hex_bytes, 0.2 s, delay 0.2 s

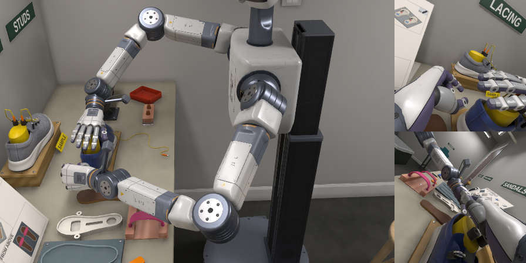R -345 770 1084, -6 88 -48, 7 -47 -88, 26, tips 55 104 74, 26 138 104, 5 153 102, -17 145 97, -40 123 85. L -393 774 1004, -31 41 86, 95 17 26, 6, tips 15 -32 124, 15 -62 125, 6 -43 74, -10 -40 66, -21 -39 59. Base. Camera 870, -1 54 84, 100 1 0

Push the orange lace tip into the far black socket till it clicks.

7E57EB82F800800800B60800800800800800800800800800800800800800800800800800800800800800F0E800800800800800800800800800800800800800800800800800800
